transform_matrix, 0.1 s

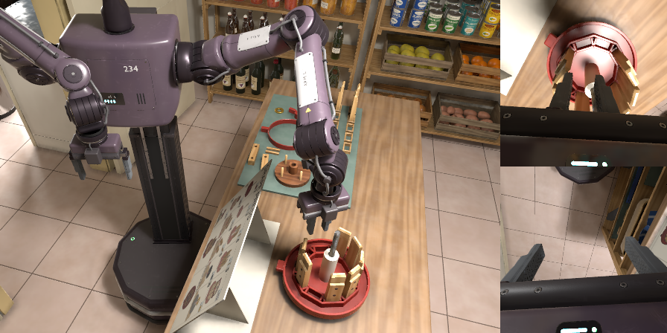R 321 -35 1097, 0 0 -100, 0 100 0, 110. L 463 507 1046, 1 0 -100, -26 96 0, 29. Base. Camera 1079 306 1856, -72 3 -70, 3 100 2
right matrix: -1.000 0.000 -0.003 0.321 0.000 1.000 -0.001 -0.035 0.003 -0.001 -1.000 1.097; gripper: 0.110
left matrix: -0.965 -0.263 0.006 0.463 -0.263 0.965 0.001 0.507 -0.006 0.000 -1.000 1.046; gripper: 0.029
base: 0.000 0.000 0.000

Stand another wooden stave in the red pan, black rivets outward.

right matrix: -1.000 0.000 -0.001 0.321 0.000 1.000 -0.002 -0.034 0.001 -0.002 -1.000 1.097
left matrix: -0.978 -0.211 0.001 0.414 -0.211 0.978 0.001 0.532 -0.002 0.001 -1.000 1.047; gripper: 0.033
